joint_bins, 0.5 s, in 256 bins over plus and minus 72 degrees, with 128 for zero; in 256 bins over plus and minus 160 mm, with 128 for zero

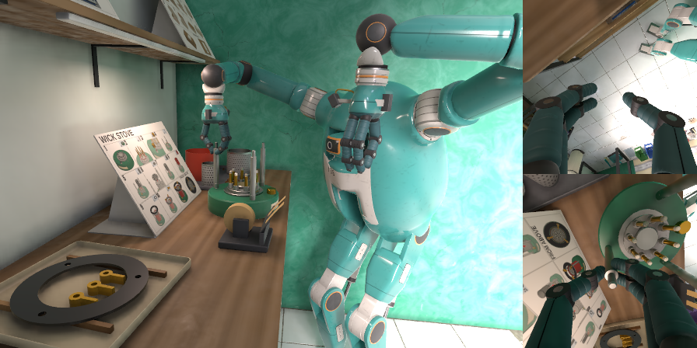R joints 121 84 -94 110 111 -82 -77, 457 -271 194, -2 4 -100, -57 82 5, 6, tips 0 -13 144, 12 10 146, -12 10 146. L joints 127 93 -87 119 -66 92 -112, 402 287 257, 1 0 -100, -96 -27 -1, 35, tips 0 27 145, 12 -25 146, -12 -25 147. Torso joints 433. Base. Camera 919 722 386, -53 -81 -24, -84 54 4

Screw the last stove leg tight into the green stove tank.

135 130 119 133 127 135 232 0 128 129 128 128 128 128 128 128 127 128 128 128 128 128 128 128 71 128 128 128 128 128 128 128 128 128 128 128 128 128
